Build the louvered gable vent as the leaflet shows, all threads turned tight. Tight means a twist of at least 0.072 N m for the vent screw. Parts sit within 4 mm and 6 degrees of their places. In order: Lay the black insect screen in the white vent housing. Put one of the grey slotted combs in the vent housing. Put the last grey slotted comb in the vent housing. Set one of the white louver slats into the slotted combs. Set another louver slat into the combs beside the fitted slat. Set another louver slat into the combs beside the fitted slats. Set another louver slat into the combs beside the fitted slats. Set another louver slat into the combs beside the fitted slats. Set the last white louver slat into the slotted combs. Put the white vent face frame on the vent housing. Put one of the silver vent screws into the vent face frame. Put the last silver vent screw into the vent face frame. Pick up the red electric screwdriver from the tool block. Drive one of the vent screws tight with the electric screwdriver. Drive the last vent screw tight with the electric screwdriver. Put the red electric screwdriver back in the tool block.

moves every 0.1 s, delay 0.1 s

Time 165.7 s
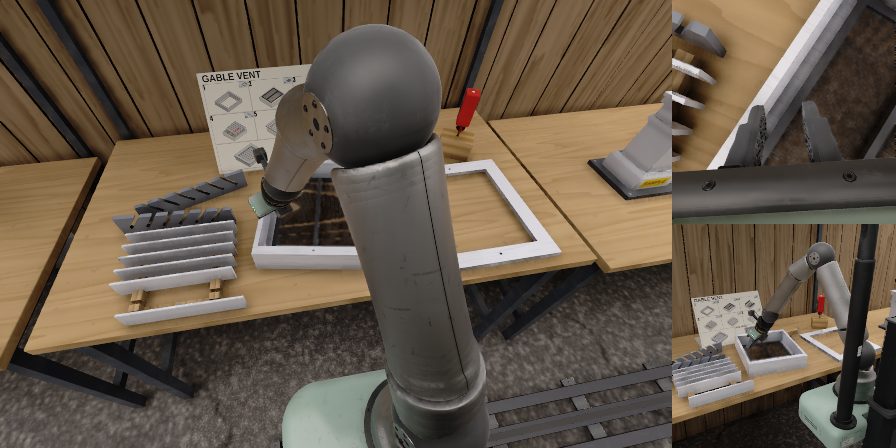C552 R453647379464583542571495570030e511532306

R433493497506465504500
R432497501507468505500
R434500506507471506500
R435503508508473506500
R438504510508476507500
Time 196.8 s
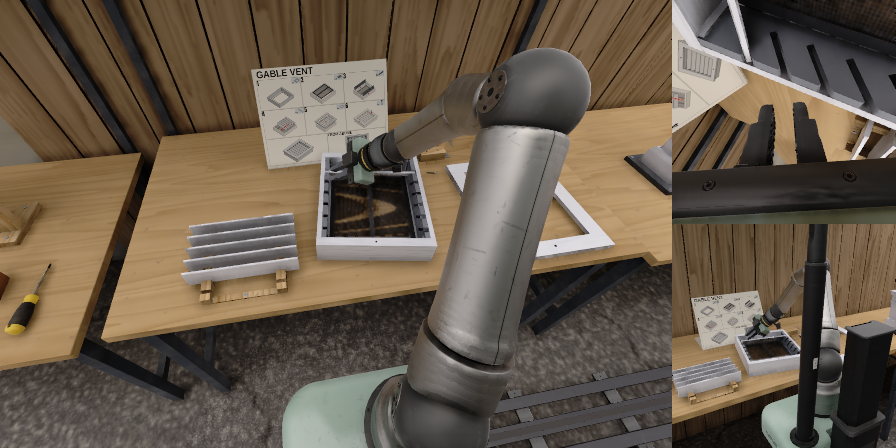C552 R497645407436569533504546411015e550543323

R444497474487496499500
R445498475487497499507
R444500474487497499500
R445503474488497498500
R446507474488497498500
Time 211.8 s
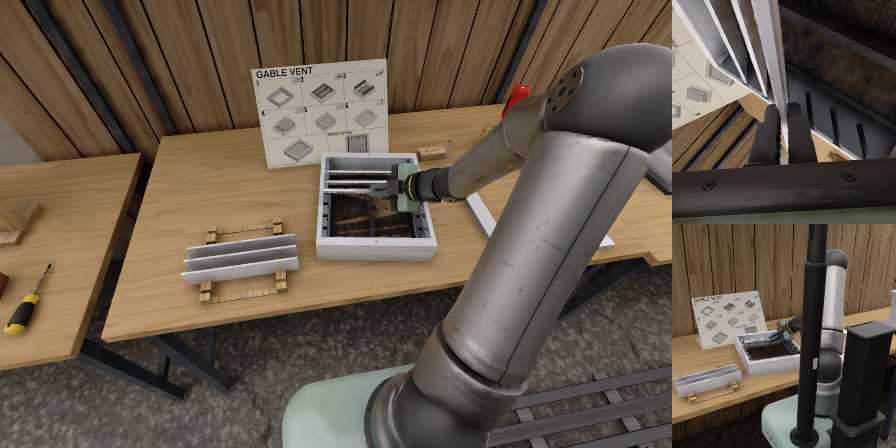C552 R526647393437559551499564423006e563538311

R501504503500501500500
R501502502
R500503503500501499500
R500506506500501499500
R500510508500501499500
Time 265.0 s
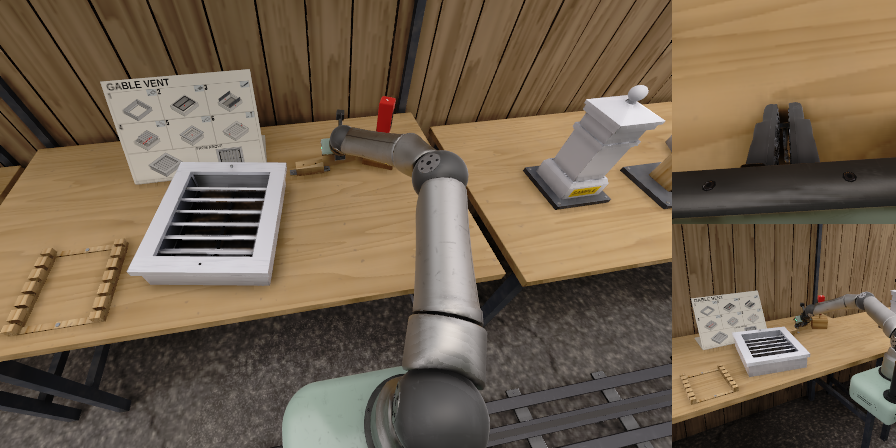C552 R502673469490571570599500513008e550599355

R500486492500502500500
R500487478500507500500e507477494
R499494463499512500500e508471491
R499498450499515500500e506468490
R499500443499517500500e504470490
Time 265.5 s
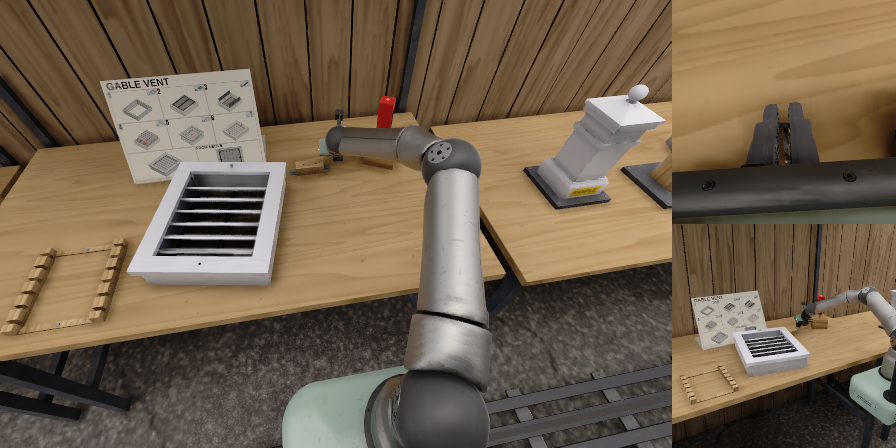C552 R501668460497571571600500504008e553590352

R499501440499518500500e500475491
R498501439499518500500e496479493
R498501438499519500500e492482494
R498501439500519499500e489485496
R498502442499518499500e487489497
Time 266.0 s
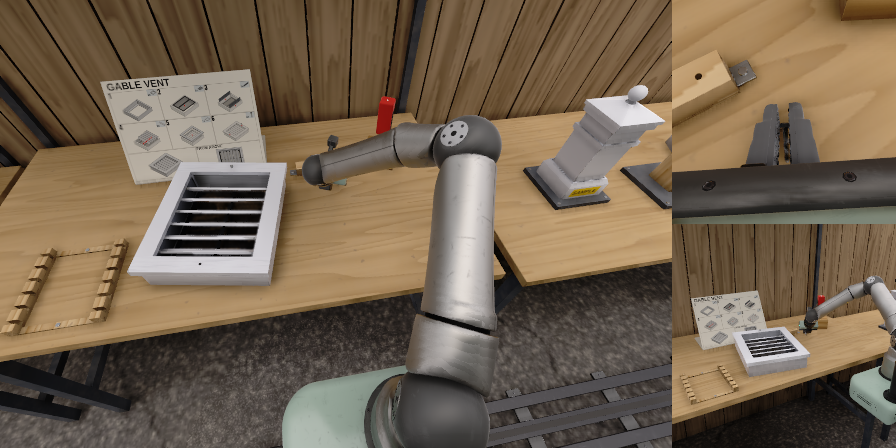C552 R501668428520571567596501471008e553576348

R499502446499516500500e488491498
R499502456499513500500e489494499
R498502466499510500500e490497500
R499504475499508500500e492500501
R499505481499506500500e494503502
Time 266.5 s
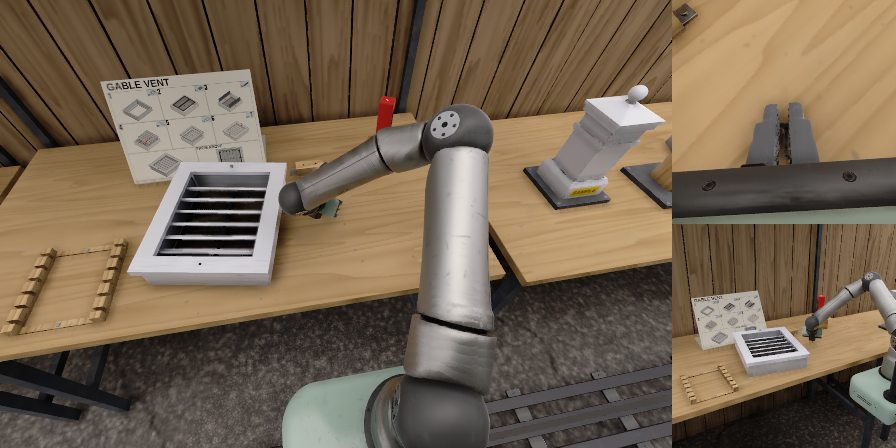C552 R500669402537571560585501447008e547572346

R499508488499504499500e495506504
R500510493500502500500
R500506497500501500500
R500502498500500500510
R499500500500500500500
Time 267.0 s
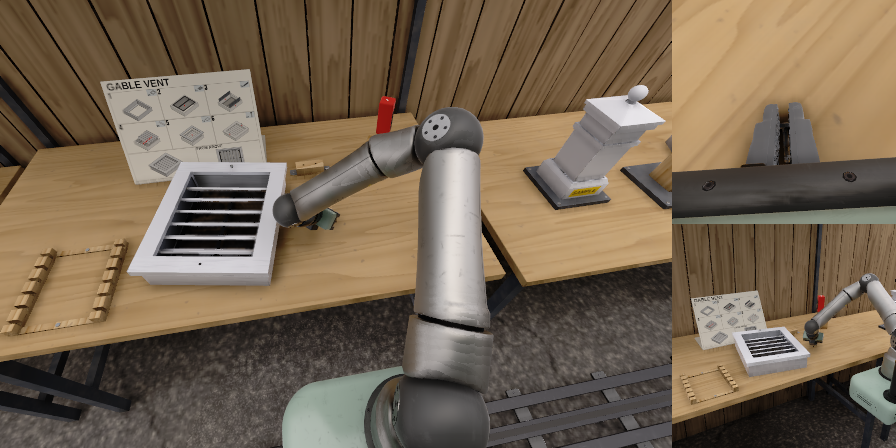C552 R500672395541572557581500441008e545574348

R500500500
hold
hold
hold
hold
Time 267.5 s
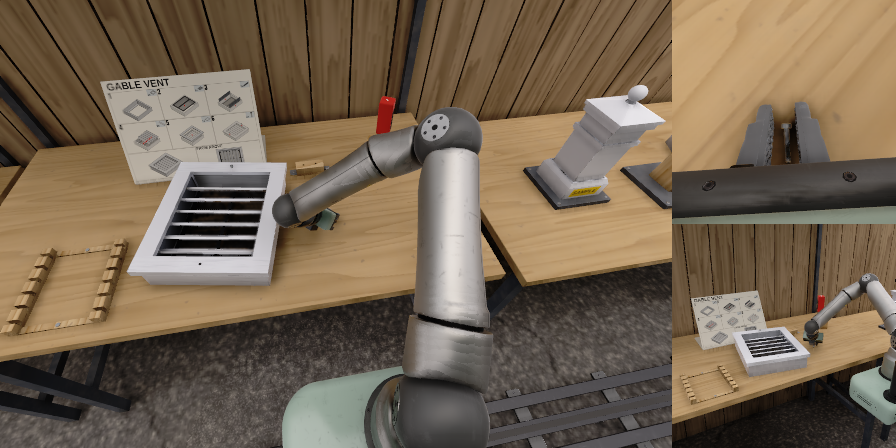C552 R500673395541572557581500441018e545574348

hold
R500495500497500502500
R500490500493500505500
R500491500487500510500
R499494498479500515500e536500492
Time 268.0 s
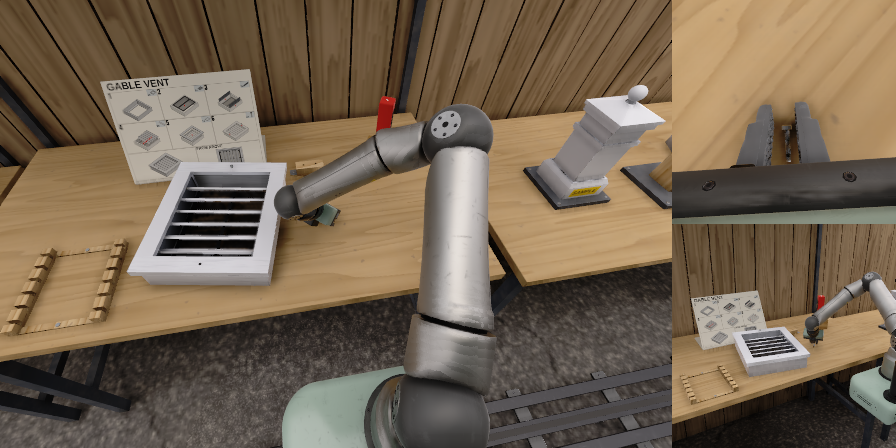C552 R499670395537578551581500441018e547572347

R499496497471501520500e546513494
R498496497465501525500e549529498
R497495497462500529500e544543502
R497492496461500530500e533554506
R497491496462500528500e518558509
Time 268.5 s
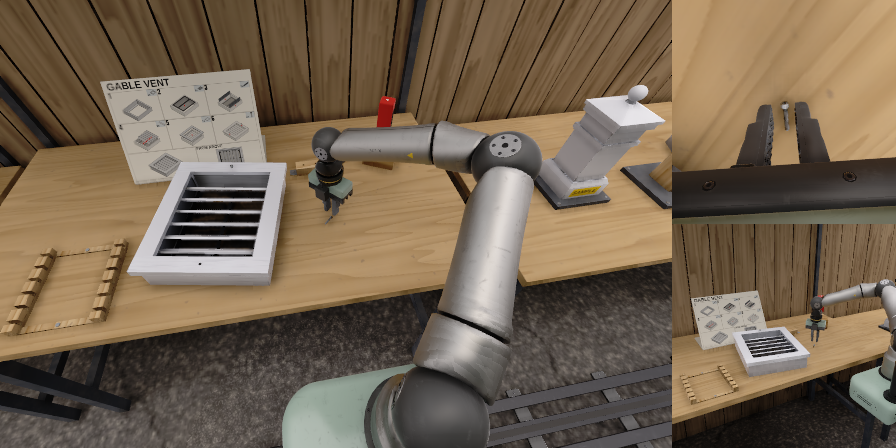C552 R498667393496600495580500440018e569582345

R497491496464500526500e504557511
R498496497470500522500
R499503497477500517500
R499510498486500510500
R500513499493500504500
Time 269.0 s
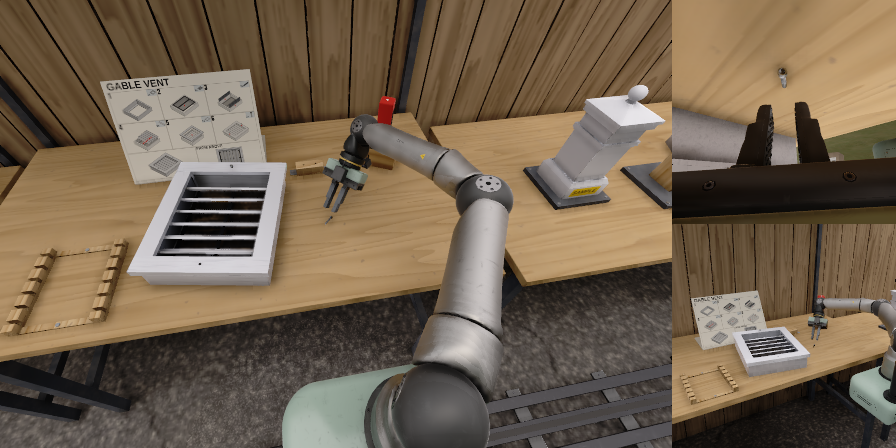C552 R497665392458572445580501440018e572612349

R500509499
hold
hold
hold
R500506499
R500511499
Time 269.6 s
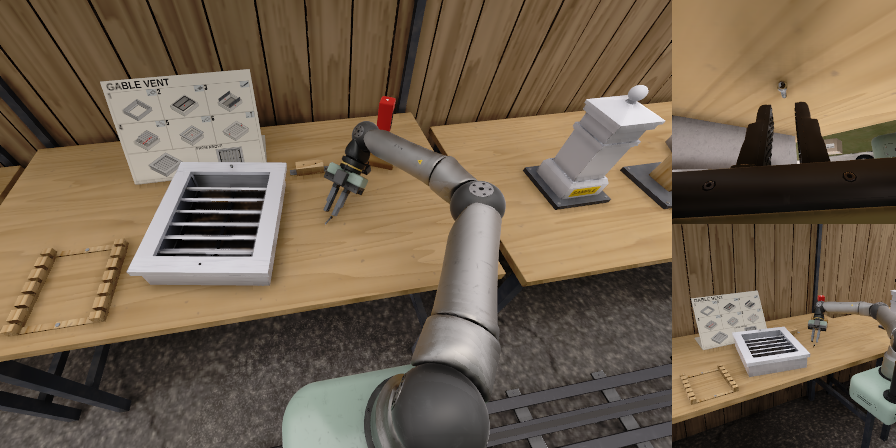C552 R497668392458571443580500440018e571614350

R500512499
R500509500
R500505500
hold
hold
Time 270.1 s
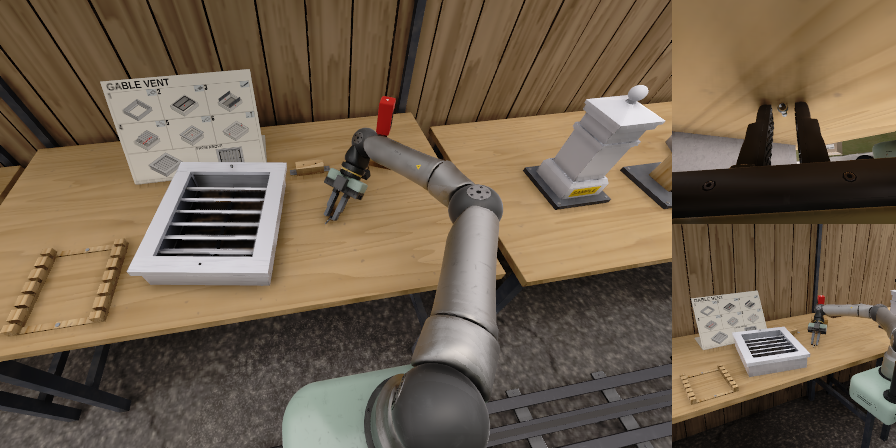C552 R497673391458571443580500440018e571616350

R500500500500499500482
hold
R500500500500500500500
hold
hold
hold
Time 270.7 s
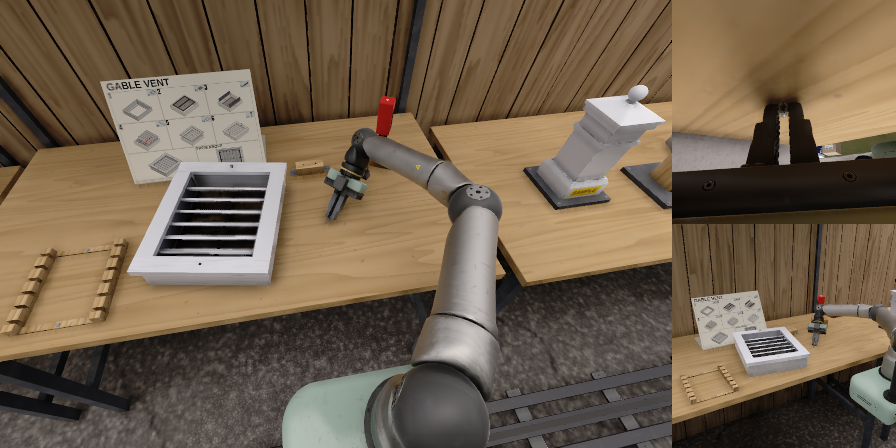C552 R497673391458571443580500441008e571616350

R500490500
R499480498501500499500
R493474488505498497500
R487473476509497494500
R481474464513495491500
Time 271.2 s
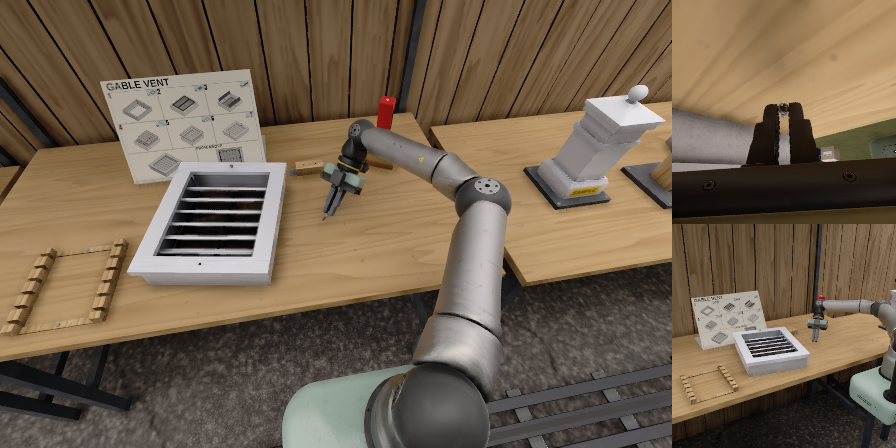C552 R495664388462575446581500442008e573611349

R476477456516494490500
R472479454518493489500
R469480455520493488500
R465481458522492488500
R463482462523492488500
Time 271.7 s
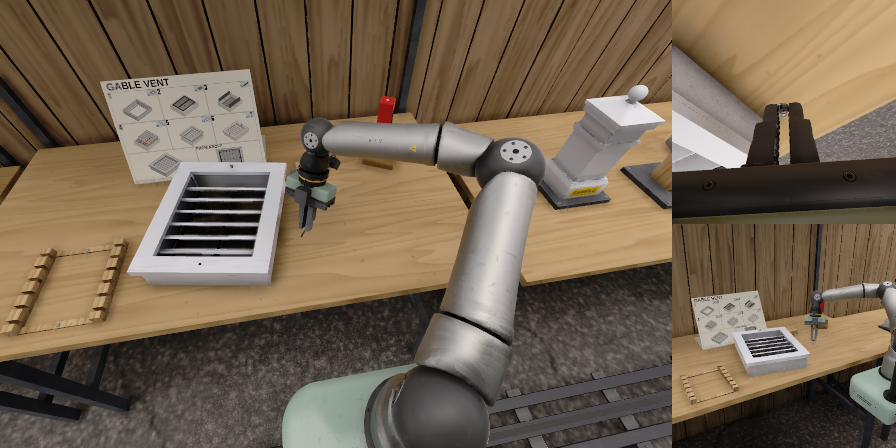C552 R480652365485595473588500452008e572585344

R459483466525492489500
R455484469526491489500e437453489
R450485473526491489500e427462487
R447487478526491490500e421470484
R444490483526491491500e419482483
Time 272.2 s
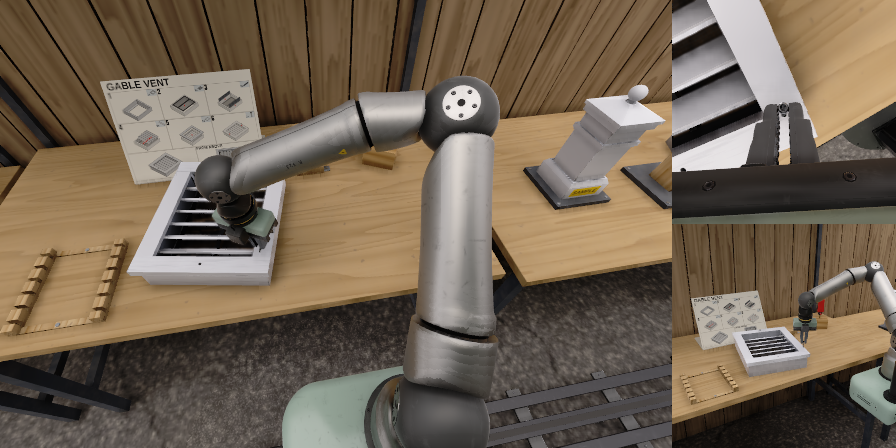C552 R453643346509596525595499469008e532555337

R443493487524492492500e420494482
R447496490520493492500e428504483
R454498492517494493500e439509484
R465506495513495495500e454513489
R476512497509497497500
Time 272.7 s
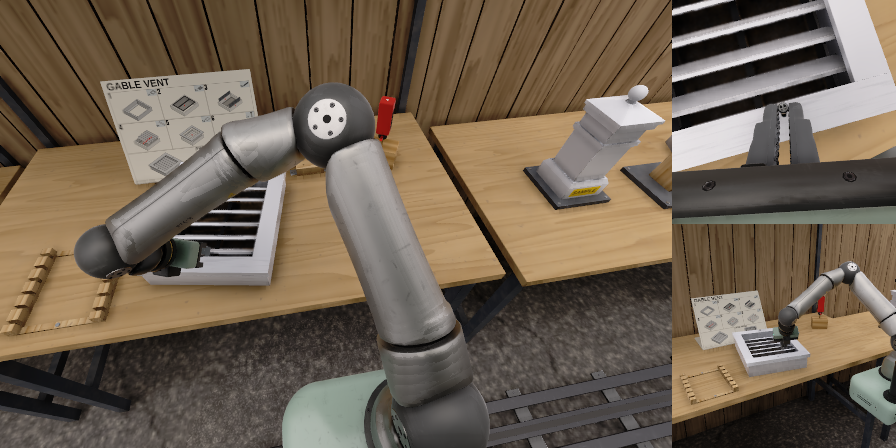C552 R428641342516580557598495480008e501555330

R487515499505498499500
R494516499
R499510500
hold
hold
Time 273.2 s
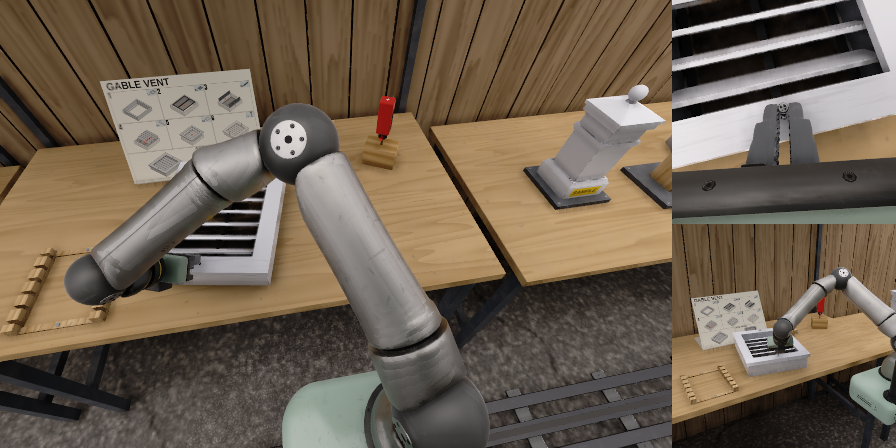C552 R423647341516576563598495482008e490561328

hold
R500502499
R500503499
R500504499500500501500
R500505500
R500507500
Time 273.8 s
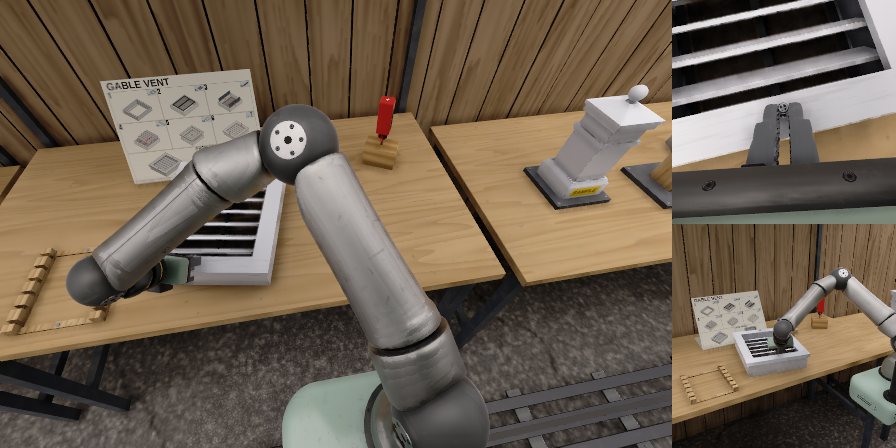C552 R423648341515577563598495482008e490561329

R500507500
R500505500
R500504500
hold
hold
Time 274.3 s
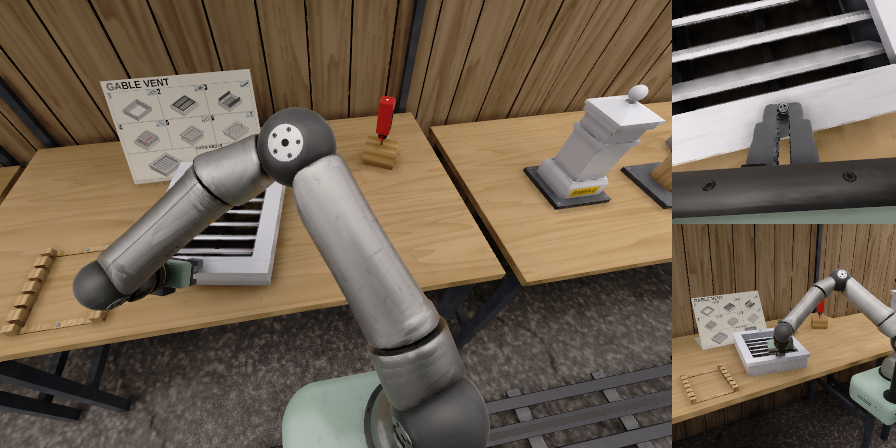C552 R422651341515576563598496482008e489563329

hold
R500498501
R500493501
R500489501500500500500
R500489500
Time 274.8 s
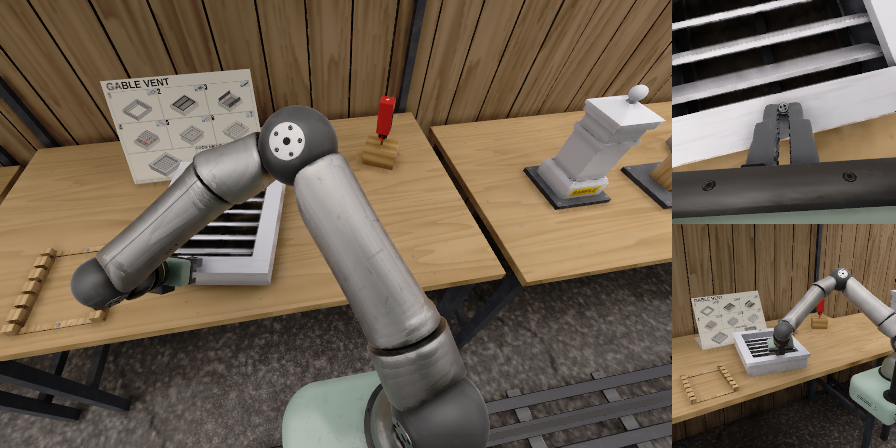C552 R423649341515577562598495482008e489562329

hold
hold
R500500500
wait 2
R500501500499500500500
R500503500498500501500
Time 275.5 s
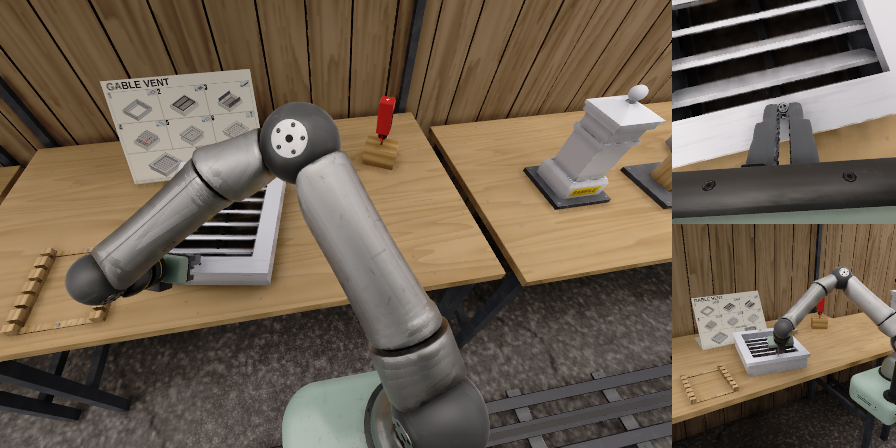C552 R423647341515576563598495482008e490560328

R500505500498500501500
R500506500
R500507500
R500507500e498506504
R500506500
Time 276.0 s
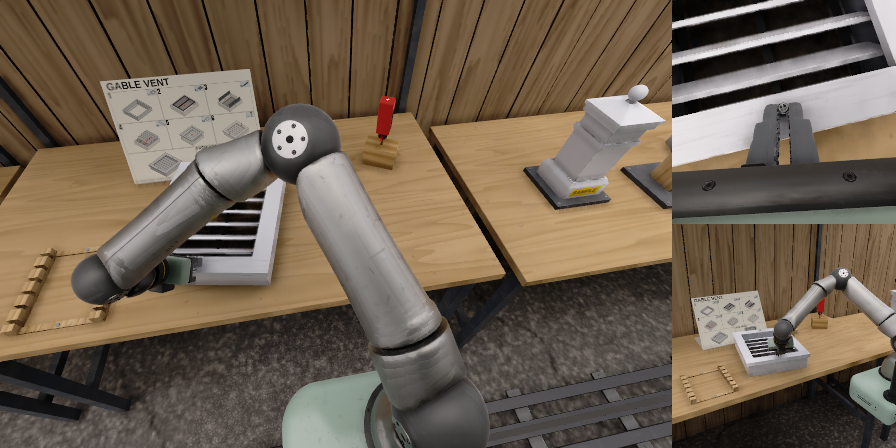C552 R423650341515578561598496482008e490561329

R500505500
hold
hold
hold
R500500500500500500510
hold
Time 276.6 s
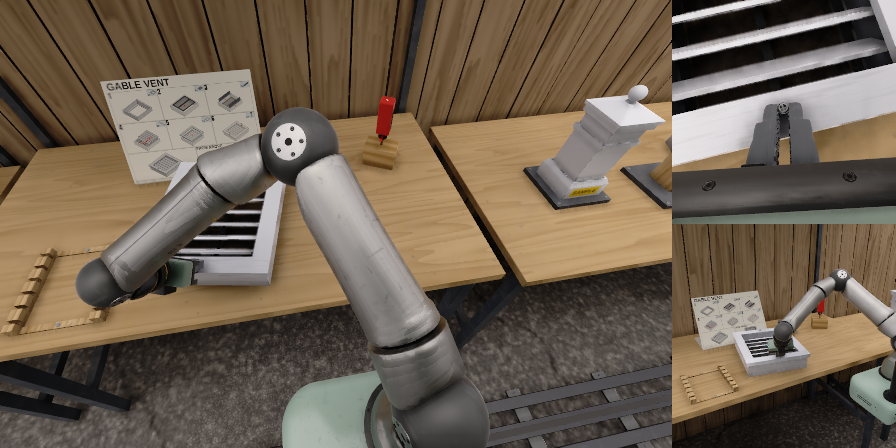C552 R423652341514578561598496482008e490563330

hold
hold
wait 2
R501491501
R505482504500500500540
R517478515
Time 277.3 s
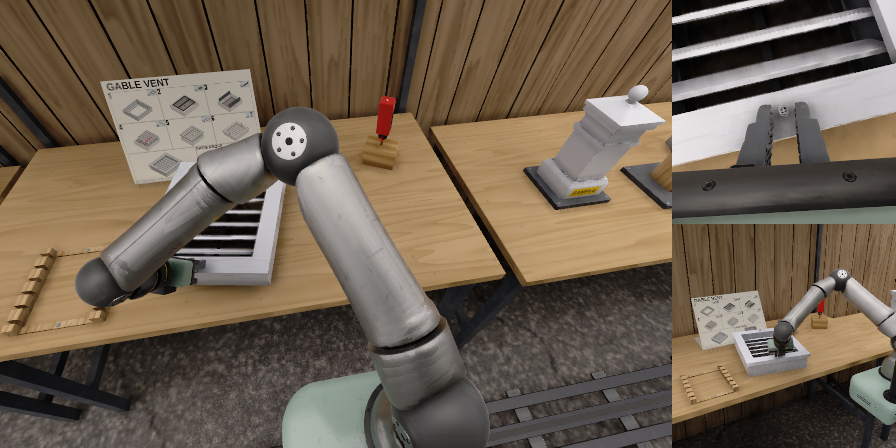C552 R423650341515578561598496482018e491562330

R529480528501501500500
R538484537501502500500e541484506
R543488540501502500500e544486506
R545490543502502500500e544486503
R545490542e542487500
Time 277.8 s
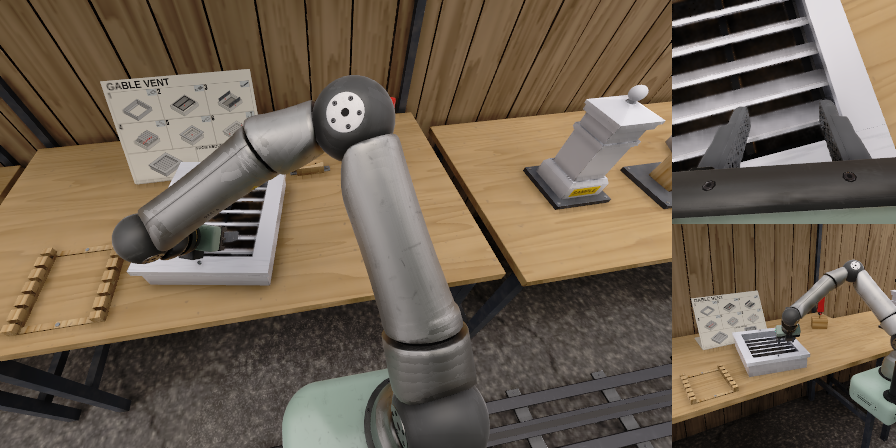C552 R439641356516577562598496480058e509553331

R545491543501501500500e541488498
R545491543502502500500e539490496
R544490542502502500500e537492495
R544490542501502500500e535493494
R545490543501502500500e533495494
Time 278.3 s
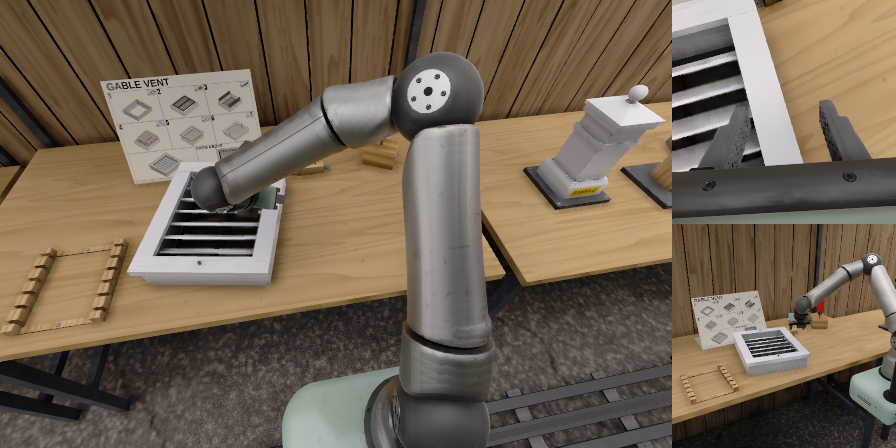C552 R464635380517575564597497477058e532547330

R545491542502502500500e531497495
R545491542e529499495
R544490542502501500500e527501496
R544490543502502500500e525503497
R545491542e523505498
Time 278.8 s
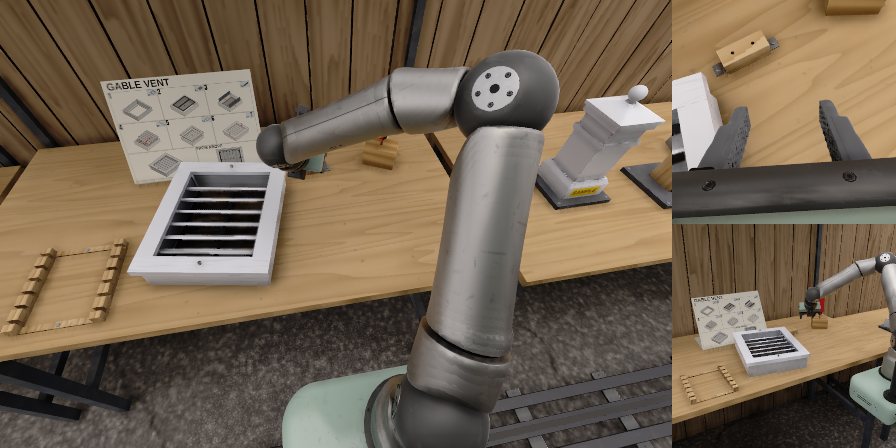C552 R489630403519574565597498474058e548546327

R545491542502501500500e522506500
R545490542502502500500e520508502
R545490543502502500500e519510504
R545490543e517513505
R544491542502501500500e516515507
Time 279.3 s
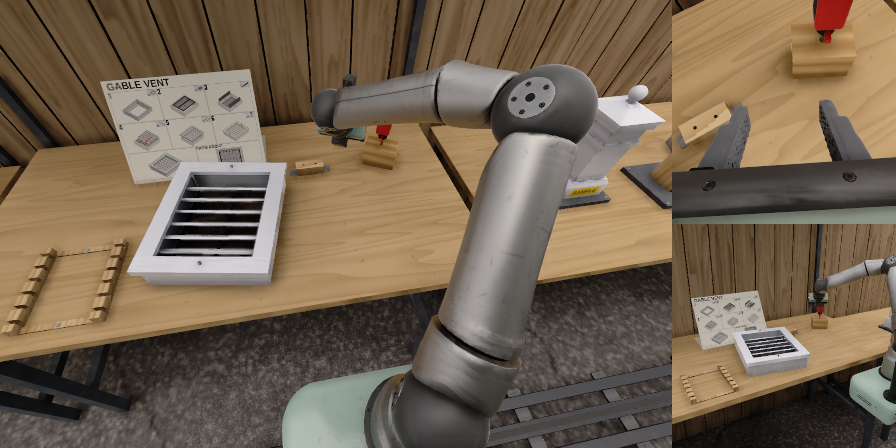C552 R514625426521572566596498471058e560550327

R543492541502502500500
R538497540
R531504536501501500500
R519509526
R509509515
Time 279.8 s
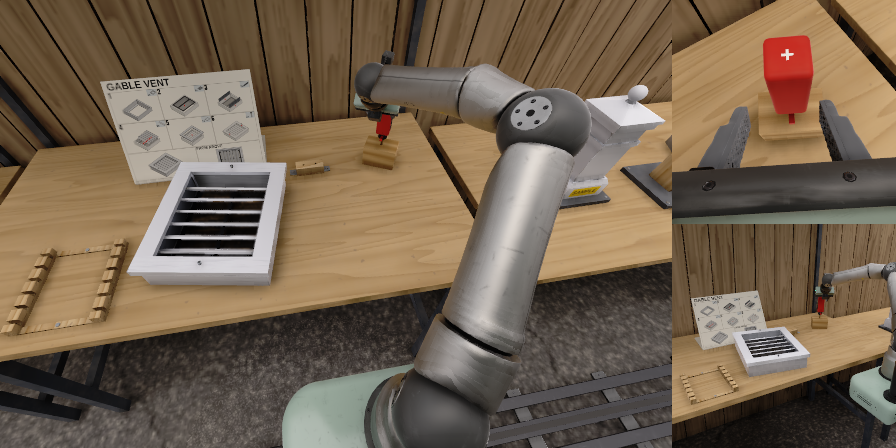C552 R536623448523571567595499469058e566560333

R502505507501500500500
hold
hold
hold
hold
R501506506
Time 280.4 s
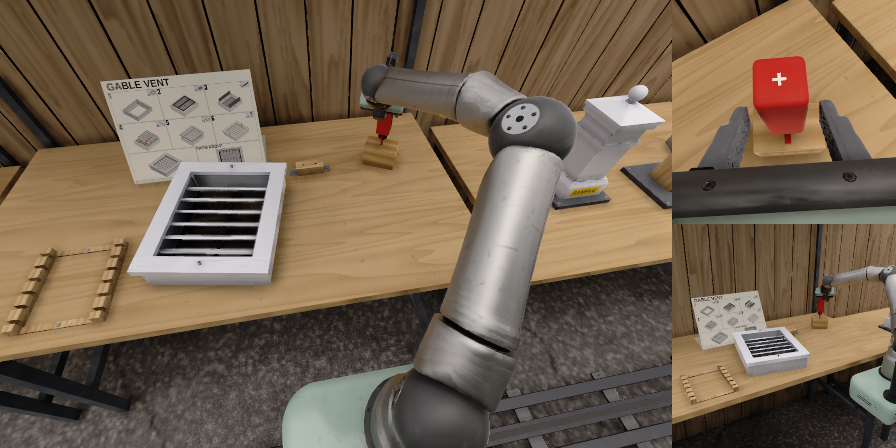C552 R538625453523570568595499468058e566563335

R503512512
R505518516
R506519517
R504516515
R504511511
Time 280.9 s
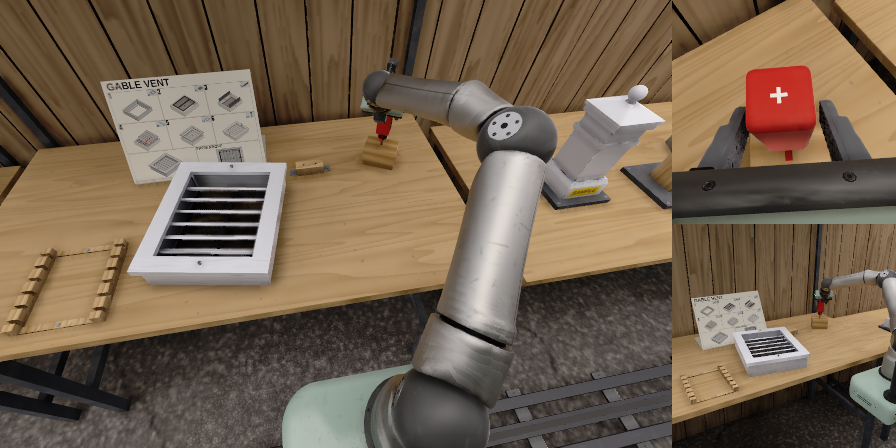C552 R540632459523570567595500468058e565570340

R502505505
hold
hold
R500499500500500500460
R500500501500500501460
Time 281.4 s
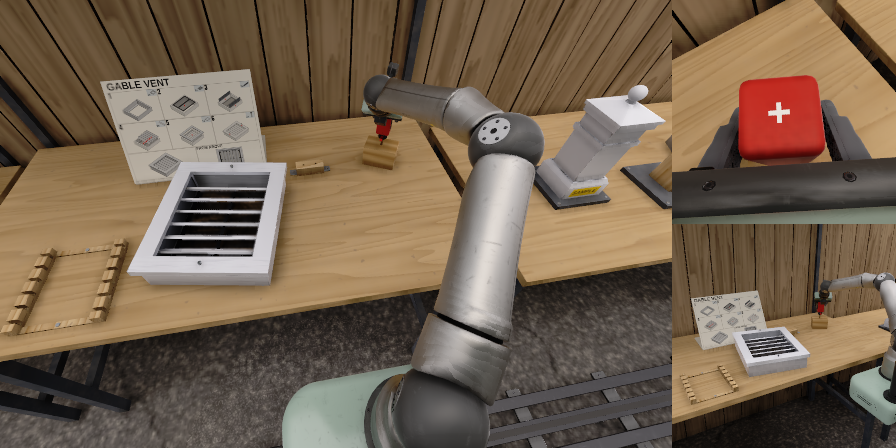C552 R541635462523570568595499468058e564573342

R500500500500500501460
R500500500500500500490
R499500500500500500490
R500500500500500500490
hold
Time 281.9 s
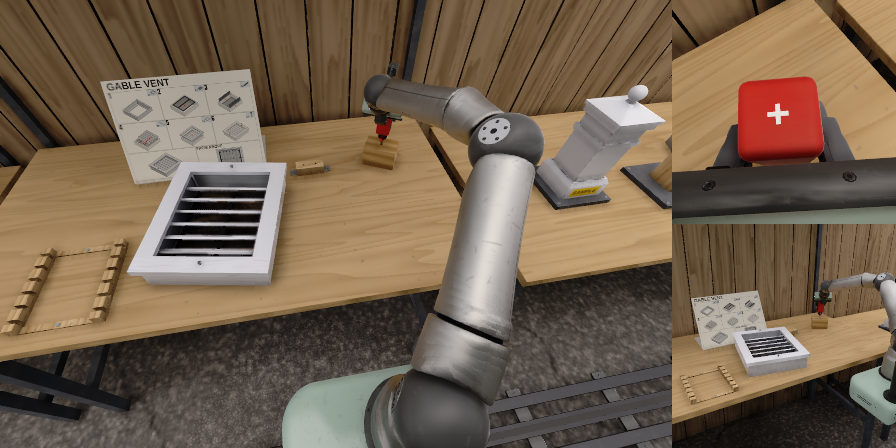C552 R541635462523570568595500468042e564573342

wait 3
R500491500
R500480500
R500469500e500492495
R500465499e500491495
R499466500
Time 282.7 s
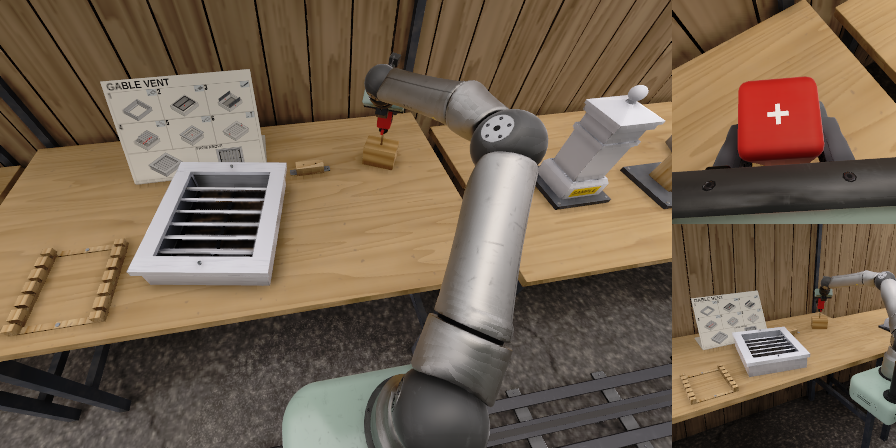C552 R541628462523570567595500468042e564570341

R497469497
R487477488
R476481476500499500500
R464488464500498500500
R458494458500498500500
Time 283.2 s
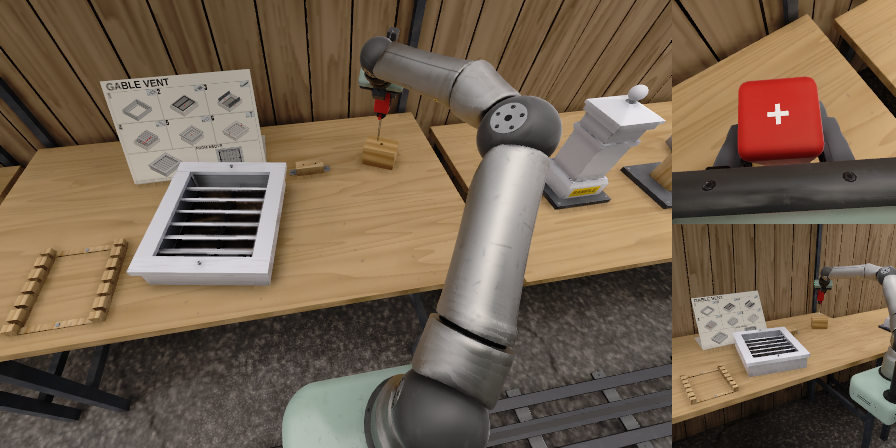C552 R535613457522570568595500469042e563562336

R456497456
R455498456500498500500e490478485
R455498456e490481486
R455498455499498500500
R454498455499498500500
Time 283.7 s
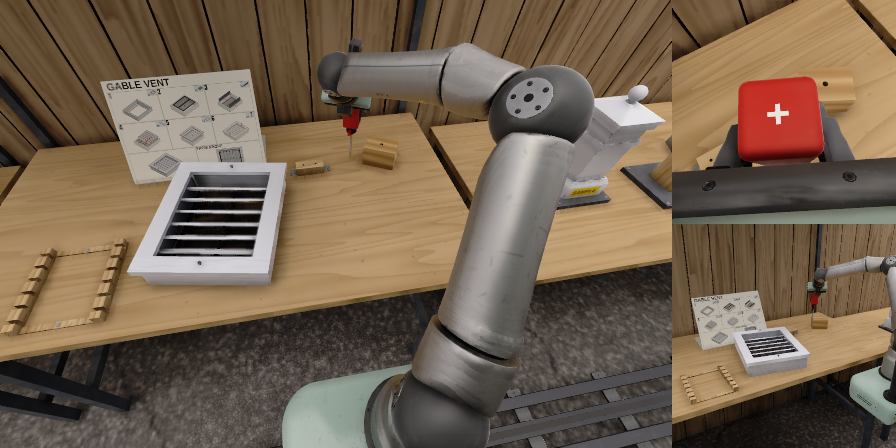C552 R512611433520570569596500472042e558549327

R455498456
R455498456500498500500
R454497456e481489491
R456497456499498500500e481492494
R455498456e479493494
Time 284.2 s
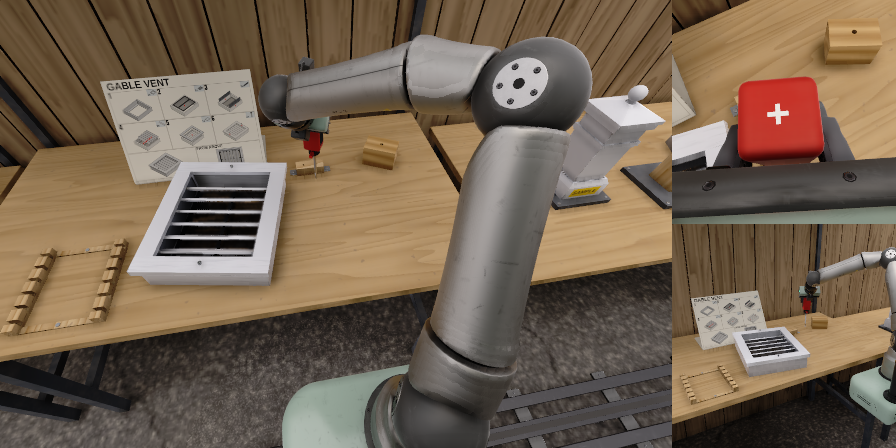C552 R484610407517570569597500476042e545539320

R455498455500498500500e476493494
R455498455500498500500e475495496
R456497457500498500500
R455497457499498500500
R455498455499498500500
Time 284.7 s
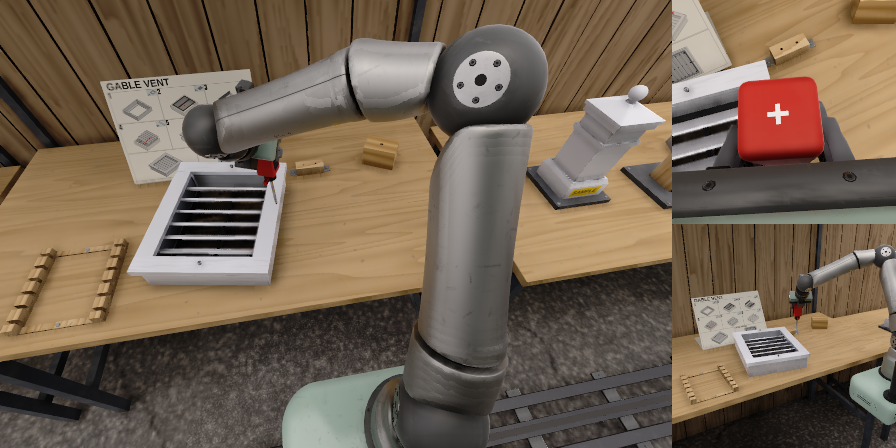C552 R462609385515570570598500479042e534537318

R456498456500498500500
R456497456500498500500e467505501
R456498457e466508502
R461499462500498501500e467508500
R467499467
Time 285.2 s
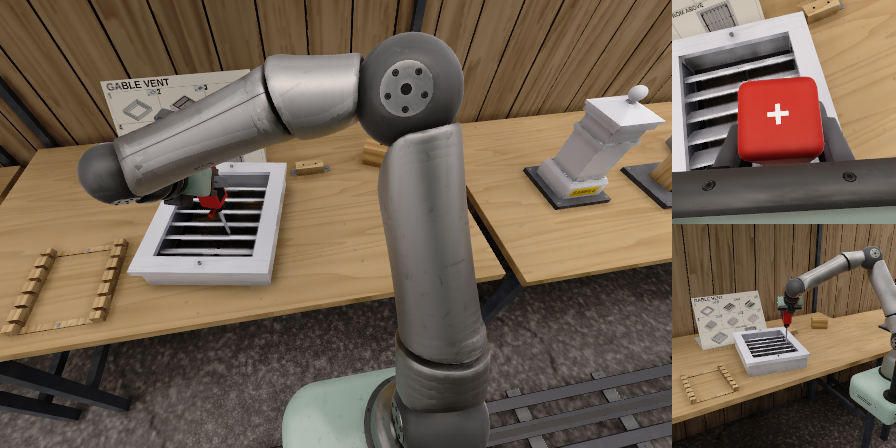C552 R437608360513571570598499482042e516538317

R474501474500499500500
R480506480500499500500
R488511489
R495512495
R498508498
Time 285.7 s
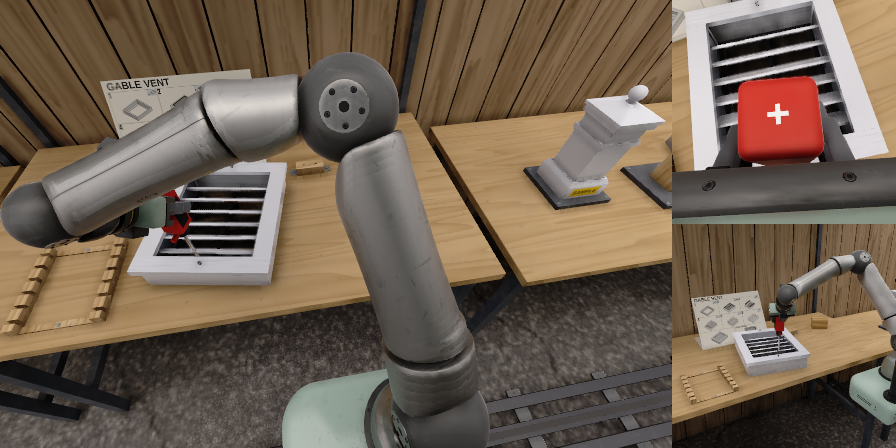C552 R424611348511570570599500484042e503542317

hold
hold
hold
R500500499
R500502499
R501504499
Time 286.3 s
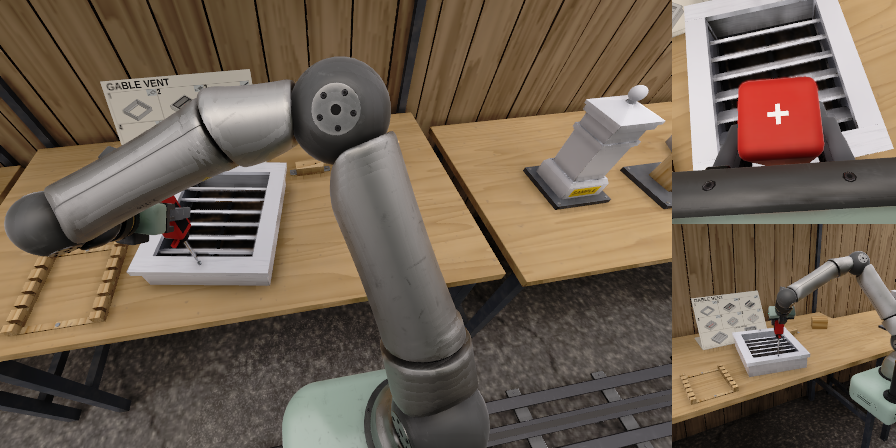C552 R423613347511570570599500485042e502543317

R501505500
R500505500
R500506500
R500506500499500500500
hold
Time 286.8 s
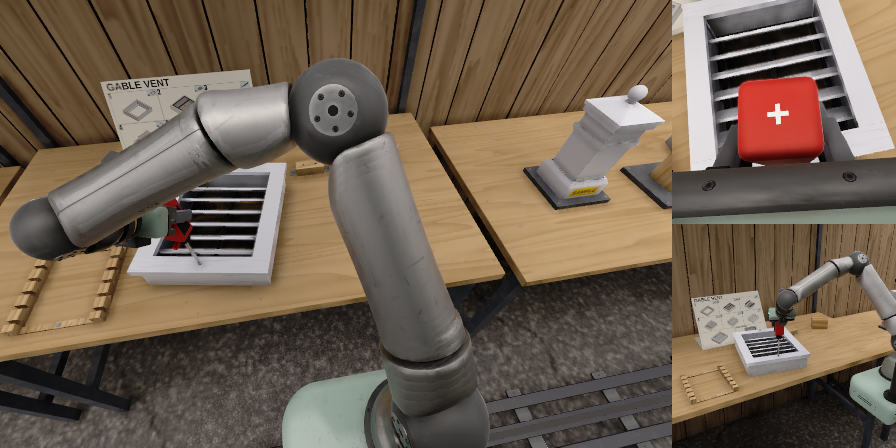C552 R423615347511570570599500485042e501544318

hold
hold
hold
hold
R500506501
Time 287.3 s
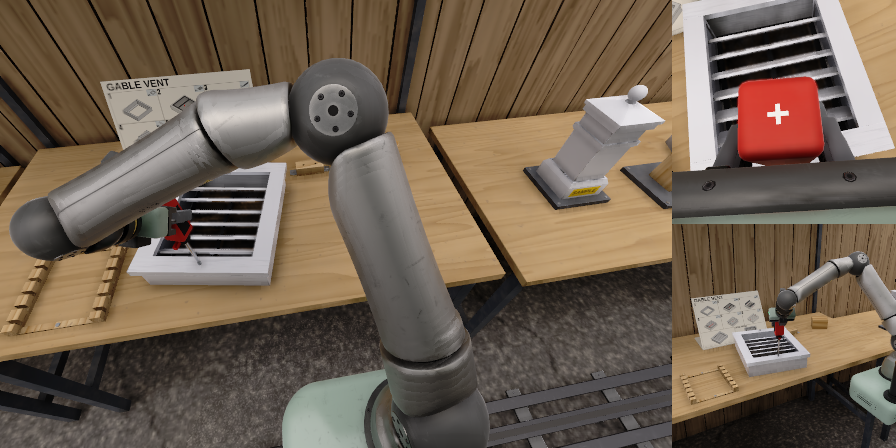C552 R424615347511570570599500485042e501543318

hold
hold
hold
hold
hold
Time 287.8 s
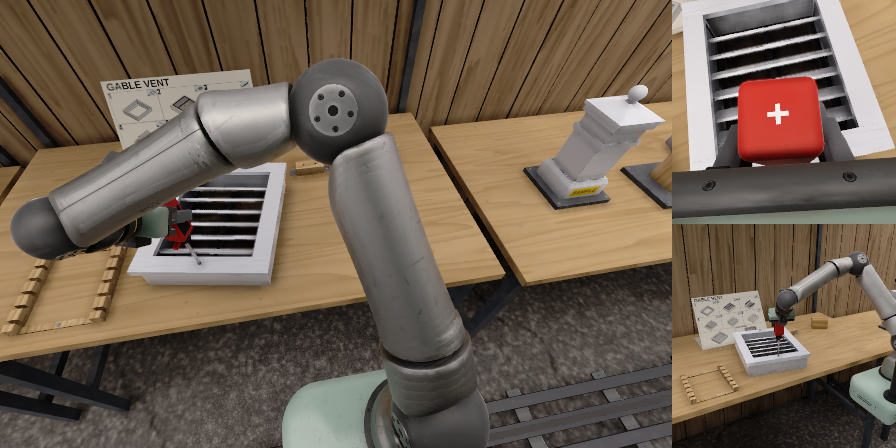C552 R424615347511570570599500485042e502544318

hold
R500505500
hold
hold
hold
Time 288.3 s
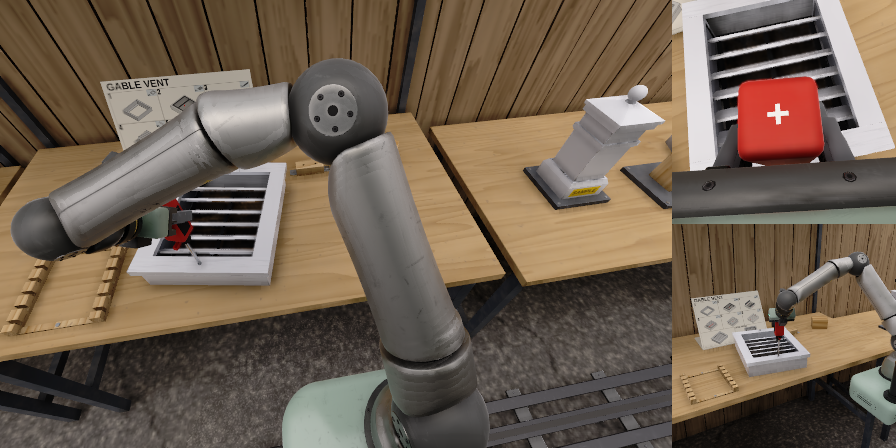C552 R424615347511570570599500485042e501544318

R500505500
hold
hold
hold
hold
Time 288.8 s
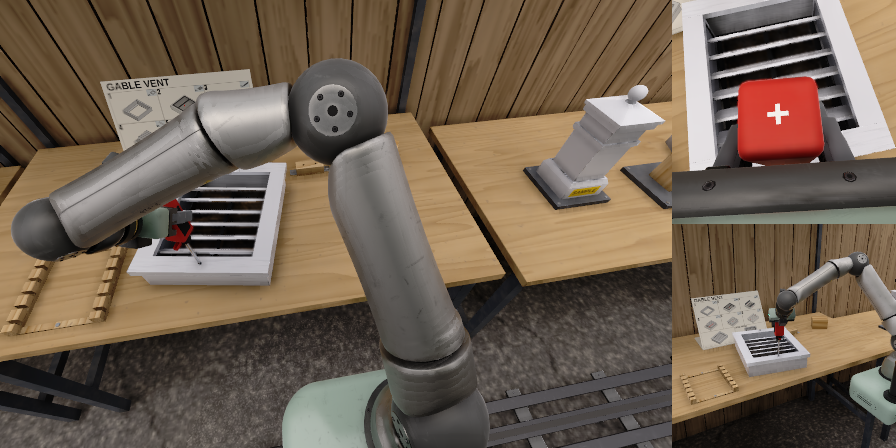C552 R424615347511570570599500485042e501544318

R500505500
hold
hold
hold
hold
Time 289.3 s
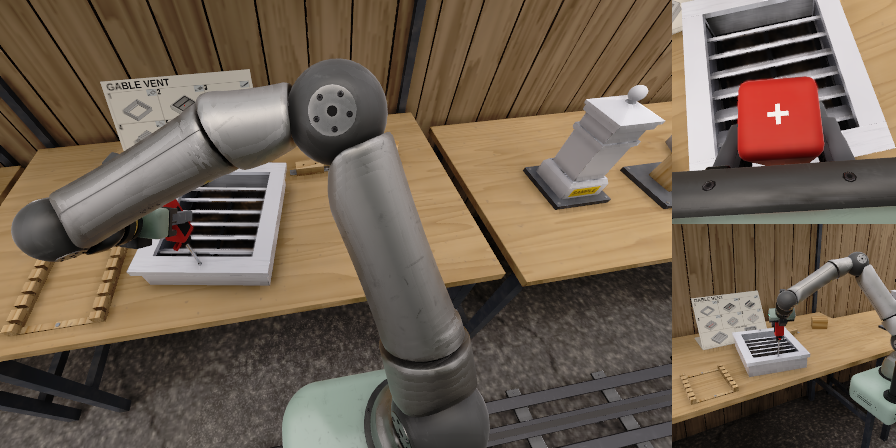C552 R424615347511570570599500485042e501544318

hold
R500505501
hold
hold
hold
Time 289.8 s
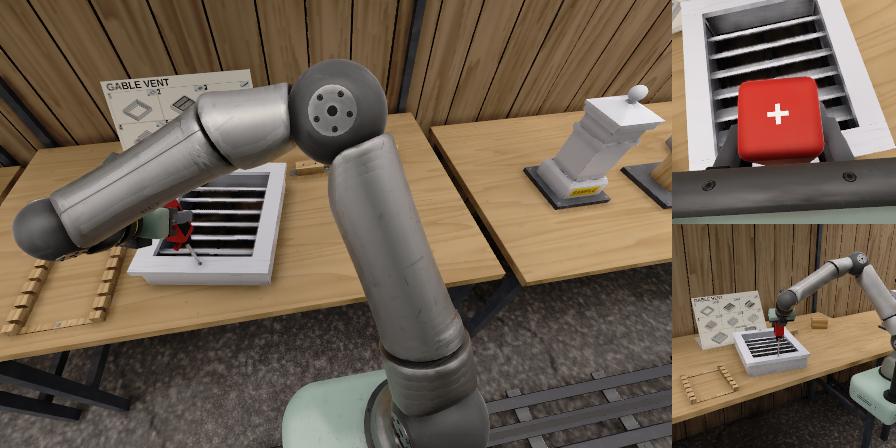C552 R424616347511570570599500485042e501544318

hold
R500504500
hold
hold
hold
